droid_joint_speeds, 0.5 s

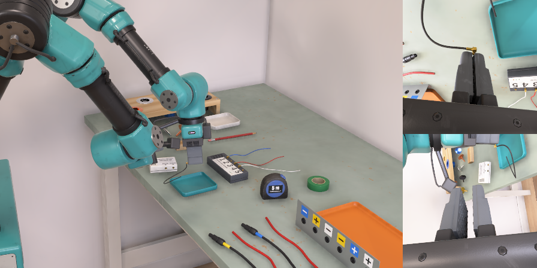R joints 14 17 130 99 41 88, 485 -188 219, 64 68 -36, 10 -54 -83, 11. L joints -32 51 93 -15 40 25, 620 -103 122, 5 -18 -98, 33 93 -16, 1. Camera 128 -1616 929, 29 86 -42, 95 -31 2

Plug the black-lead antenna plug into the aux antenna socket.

[-0.25, 0.39, -0.13, 0.44, 0.11, -0.09, 0.89, 0.16, -0.33, 0.17, 0.46, -0.13, 0.51, 1.00]
